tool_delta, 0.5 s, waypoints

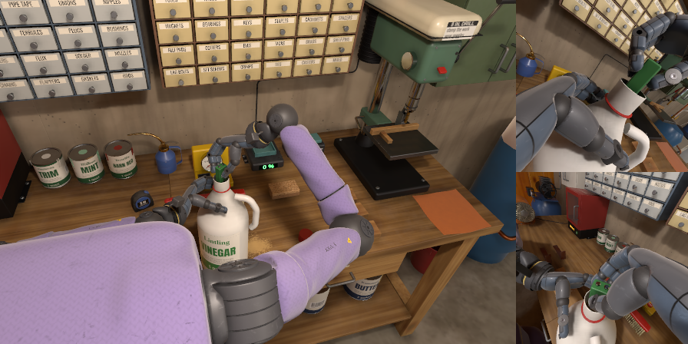R -73 550 657, -33 88 -34, -76 -3 65, 12, tips 17 25 105, 26 52 107, 7 52 107. L -79 634 651, 93 27 26, 27 0 -96, 83, tips 17 11 104, 26 -92 107, 7 -92 107. Camera 918, 2 64 76, 100 -4 0

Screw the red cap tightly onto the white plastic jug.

R499496483500497500519t500489500i500514500m500514500 L499500503500500501468t500483502i500513500m500511500
